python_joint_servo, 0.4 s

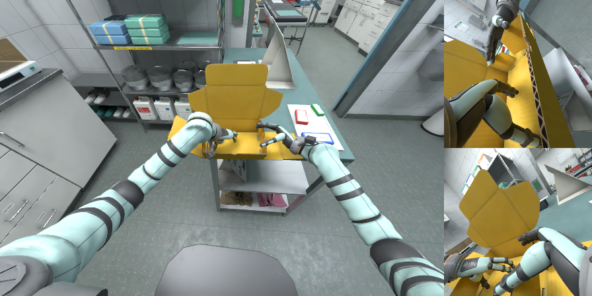R joints 29 34 -18 97 106 -41 42, 540 -85 945, -8 99 -14, 100 8 0, 81, tips 13 -11 103, 18 89 104, 3 90 106. L joints 46 22 -29 101 60 -91 16, 544 48 872, 24 12 -96, -56 83 -4, 81, tips 13 10 102, 18 -87 105, 4 -89 106. Torso joints 226. Base. Camera 147 8 1344, 62 8 -78, 11 -99 -2
right.servo_j([0.512, 0.587, -0.316, 1.686, 1.851, -0.717, 0.726])
right.gripper.move(0.081)
right.move_thumb(0.013, -0.011, 0.103)
right.move_index(0.018, 0.089, 0.104)
right.move_middle(0.003, 0.090, 0.106)
left.servo_j([0.796, 0.384, -0.512, 1.756, 1.044, -1.589, 0.271])
left.gripper.move(0.081)
left.move_thumb(0.013, 0.010, 0.102)
left.move_index(0.018, -0.087, 0.105)
left.move_middle(0.004, -0.089, 0.106)
torso.move(0.226)
base.move(0.000, 0.000, 0.000)

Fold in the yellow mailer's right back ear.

right.servo_j([0.511, 0.560, -0.301, 1.661, 1.877, -0.725, 0.659])
right.gripper.move(0.062)
right.move_thumb(0.013, 0.002, 0.105)
right.move_index(0.018, 0.073, 0.105)
right.move_middle(0.004, 0.076, 0.105)
left.servo_j([0.794, 0.381, -0.520, 1.735, 1.043, -1.587, 0.263])
left.gripper.move(0.071)
left.move_thumb(0.017, 0.007, 0.103)
left.move_index(0.021, -0.074, 0.107)
